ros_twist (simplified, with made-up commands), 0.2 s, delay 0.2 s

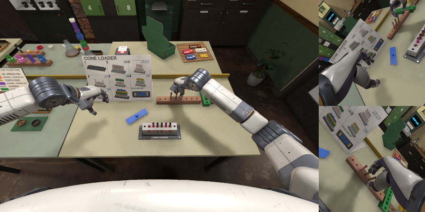R 606 -106 135, 1 0 -100, 93 36 0, 26, tips 15 26 125, 24 67 125, 6 68 125, -10 40 66, -21 39 60. L 464 267 216, 0 0 -100, -91 41 0, 59, tips 15 -9 124, 24 -84 126, 6 -84 125, -10 -40 66, -22 -39 60. Base. Head 0 55. Camera 122 0 706, 57 0 -82, 0 -100 0

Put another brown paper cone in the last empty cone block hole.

right_twist: {linear: {x: 0.030, y: -0.026, z: -0.083}, angular: {x: 0.00, y: 0.03, z: 0.00}}
right_gripper: {position: 0.026}
right_thumb: {thumb_x: 0.000, thumb_y: 0.000, thumb_z: 0.000}
right_index: {index_x: 0.000, index_y: 0.000, index_z: 0.000}
right_middle: {middle_x: 0.000, middle_y: 0.000, middle_z: 0.000}
right_ring: {ring_x: 0.000, ring_y: 0.000, ring_z: 0.000}
right_little: {little_x: 0.000, little_y: 0.000, little_z: 0.000}
left_twist: {linear: {x: 0.000, y: 0.000, z: 0.000}, angular: {x: 0.00, y: 0.00, z: 0.00}}
left_gripper: {position: 0.060}
left_thumb: {thumb_x: 0.000, thumb_y: 0.000, thumb_z: 0.000}
left_index: {index_x: 0.000, index_y: 0.000, index_z: 0.000}
left_middle: {middle_x: 0.000, middle_y: 0.000, middle_z: 0.000}
left_ring: {ring_x: 0.000, ring_y: 0.000, ring_z: 0.000}
left_little: {little_x: 0.000, little_y: 0.000, little_z: 0.000}
cmd_vel: {linear: {x: 0.000, y: 0.000}, angular: {z: 0.00}}
head: {pan: 0.00, tilt: 0.00}
